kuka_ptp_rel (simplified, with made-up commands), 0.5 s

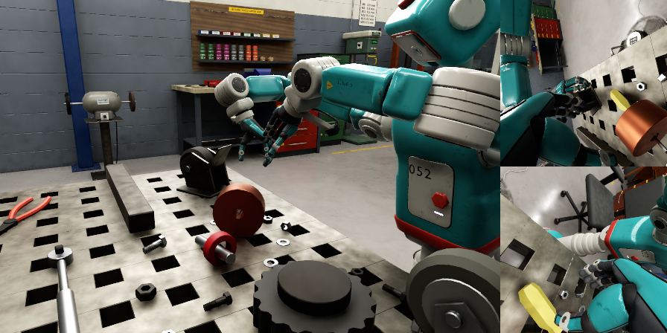R joints -36 109 46 88 130 -102 -144, 305 -289 117, 29 14 -95, -87 45 -20, 45, tips 10 4 82, 14 58 83, 3 58 83, -8 58 80, -18 59 72. L joints 114 3 -85 83 111 -52 -58, 337 -156 175, 46 -28 -84, 59 81 5, 57, tips 10 2 82, 14 -64 83, 3 -65 82, -8 -64 80, -18 -63 71. Torso joints 223. Camera 669 370 315, -46 -85 -27, -88 47 1

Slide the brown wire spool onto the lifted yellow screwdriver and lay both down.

END
